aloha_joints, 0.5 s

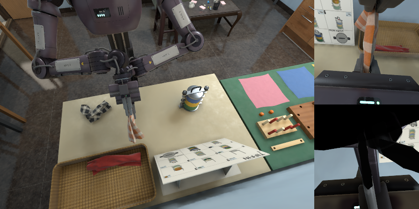R joints 39 23 -59 113 -15 -89 -102, 543 -6 310, 77 -2 -64, 3 100 0, 3. L joints 47 28 -90 107 16 -77 73, 510 -4 200, 77 -3 -64, -4 -100 0, 14. Torso joints 846. Base. Camera 838 35 844, -49 13 -86, 24 97 1
[0.815, 0.491, -1.568, 1.875, 0.274, -1.347, 1.279, 0.12, 0.674, 0.397, -1.037, 1.972, -0.263, -1.546, -1.779, 0.03, 0.846, 0.000, 0.000, 0.000]

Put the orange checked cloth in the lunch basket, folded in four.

[0.814, 0.488, -1.567, 1.874, 0.273, -1.348, 1.278, 0.10, 0.674, 0.397, -1.036, 1.972, -0.263, -1.545, -1.780, 0.00, 0.846, 0.000, 0.000, 0.000]
